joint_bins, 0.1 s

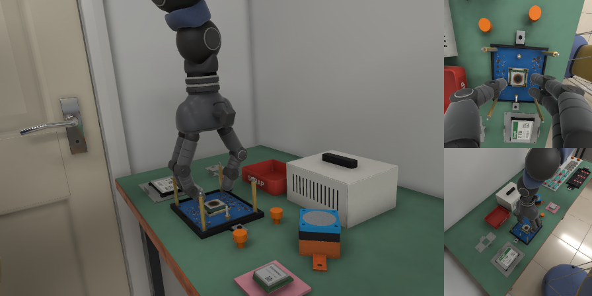R joints 126 12 -110 123 -61 23 14, 544 81 58, 0 0 -100, -99 -12 0, 45, tips 0 -34 177, 15 34 178, -15 33 179. Torso joints 513. Camera 363 -451 277, 35 90 -25, 92 -38 -8

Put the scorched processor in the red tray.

128 127 126 128 131 127 129 63 128 122 128 128 134 128 128 134 128 129
